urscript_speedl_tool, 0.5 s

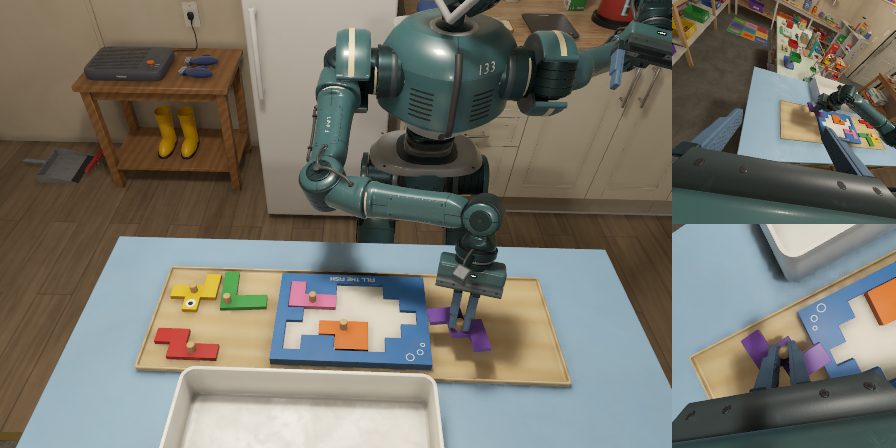R 224 754 533, -9 93 -35, -96 1 28, 13. L 574 462 840, -26 50 -83, -97 -17 19, 110. Base. Camera 847, 0 69 72, 100 0 0

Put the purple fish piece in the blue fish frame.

speedl(in_tool([0.032, 0.234, -0.008, 0.42, -0.01, -1.14]), a=5) # right
rq_move(254) # right
speedl(in_tool([0.000, 0.000, 0.000, 0.00, 0.00, 0.00]), a=5) # left
rq_move(0) # left
set_base([0.000, 0.000, 0.000])
